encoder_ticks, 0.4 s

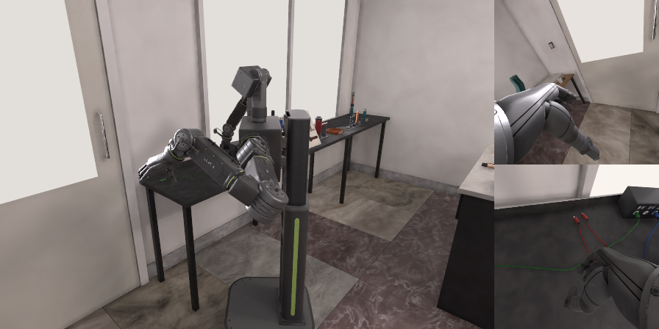R joints 3 122 -60 104 120 -18 78, 305 -583 114, 30 47 -83, 5 -88 -48, 13, tips 14 21 90, 14 57 91, 5 36 62, -8 33 55, -18 32 50. L joints 129 107 -96 134 91 -73 42, 379 350 351, 17 -31 -94, -98 -12 -14, 81, tips 13 10 103, 18 -89 104, 3 -90 105, -11 -90 102, -24 -88 86. Torso joints 689. Base. Camera 42 1290 743, 4 -94 -34, -100 -4 -1
2078,3438,1371,3234,3414,1847,2941,13,14,21,90,14,57,91,5,36,62,-8,33,55,-18,32,50,3514,3261,952,3572,3080,1216,2528,81,13,10,103,18,-89,104,3,-90,105,-11,-90,102,-24,-88,86,689,0,0,2048

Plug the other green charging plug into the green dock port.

2240,3231,1435,3058,3412,1725,2689,14,14,21,90,14,58,92,5,36,61,-8,34,55,-17,33,50,3514,3260,952,3572,3079,1216,2528,81,13,10,103,18,-89,104,3,-90,105,-11,-90,102,-24,-88,86,689,0,0,2048
